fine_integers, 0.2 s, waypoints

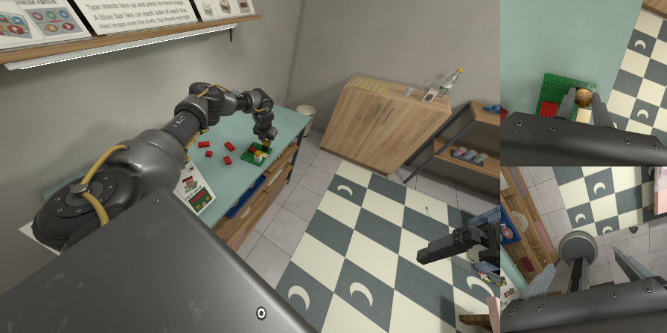R 347 -156 353, 0 0 -100, 0 -100 0, 110. L 715 457 69, 37 8 -93, 20 -98 -1, 30. Base. Head 40 47. Camera 109 73 640, 52 43 -74, 64 -77 1
34724,-15576,35287,-31416,-6,-70,11000,71499,45676,6901,-30207,-3050,-5936,3011,0,0,0,6981,8193

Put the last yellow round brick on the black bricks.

34915,-15441,35233,-31429,-9,-33,11000,71446,45837,5817,-30239,-3033,-5702,0,3,3,2,6975,8190
